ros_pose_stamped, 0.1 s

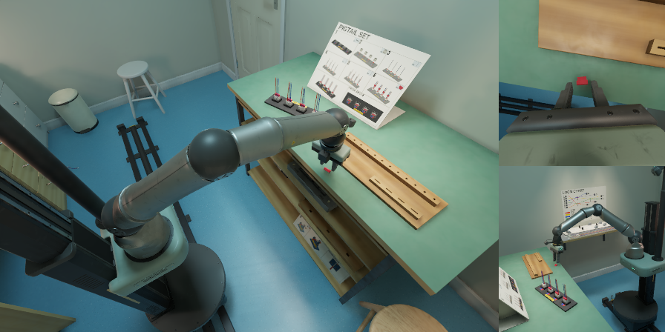R 685 -120 43, 20 5 -98, 26 -96 0, 35. Base. Camera 223 -467 697, 26 58 -77, 87 -49 -8
pose: {position: {x: 0.6848, y: -0.1204, z: 0.0434}, orientation: {x: -0.986, y: -0.133, z: -0.101, w: 0.013}}
gripper: {position: 0.0350}
base: {forward: 0.0000, left: 0.0000, turn_left: 0.000}

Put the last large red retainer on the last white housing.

pose: {position: {x: 0.6812, y: -0.1218, z: 0.0428}, orientation: {x: -0.975, y: -0.131, z: -0.175, w: 0.024}}
base: {forward: 0.0000, left: -0.0001, turn_left: 0.000}
